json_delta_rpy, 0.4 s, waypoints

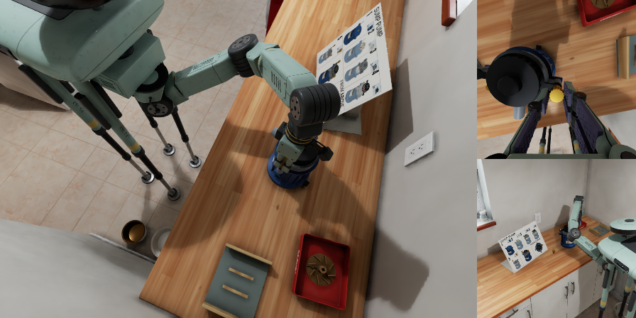R 734 -57 220, 1 0 -100, -13 -99 0, 25. Base. Camera 725 -351 798, -17 37 -91, 89 46 2

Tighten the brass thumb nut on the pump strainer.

{"arm": {"position": {"x": -1.0, "y": 0.1, "z": 0.7}, "rotation": {"roll": 0.0, "pitch": 0.0, "yaw": -55.0}, "grip": 0.17}, "base": {"forward": 0.1, "left": -0.1, "turn_left": 0.0}}
